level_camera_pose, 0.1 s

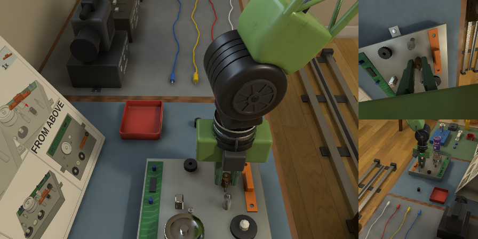R 77 494 329, 0 100 0, 100 0 -3, 17. Base. Camera 540, -1 71 70, 100 1 0
R519623332500600500600500497017 B500500500

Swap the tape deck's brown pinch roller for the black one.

R519621332500600500600500497000
